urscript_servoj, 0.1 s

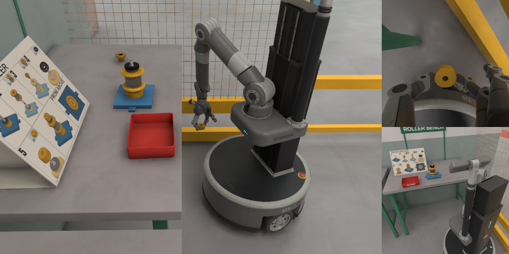R joints 61 50 -14 122 45 16 32, 170 -404 314, -1 0 -100, -91 -42 0, 44, tips 0 -35 175, 30 96 176, 0 32 178, -30 105 172. Torso joints 364. Camera 850 1088 1490, -31 -75 -59, -93 37 1
servoj([1.0729, 0.8784, -0.2428, 2.1253, 0.7883, 0.2774, 0.5617])
rq_move(180)
set_thumb([0.000, -0.035, 0.175])
set_index([0.030, 0.096, 0.176])
set_middle([0.000, 0.032, 0.178])
set_ring([-0.030, 0.105, 0.172])
set_torso([0.364])

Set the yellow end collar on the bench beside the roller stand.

servoj([1.0796, 0.8911, -0.2355, 2.1193, 0.8048, 0.2690, 0.5494])
rq_move(205)
set_thumb([0.000, -0.012, 0.168])
set_index([0.030, 0.095, 0.176])
set_middle([0.000, -0.002, 0.165])
set_ring([-0.030, 0.109, 0.169])
set_torso([0.389])
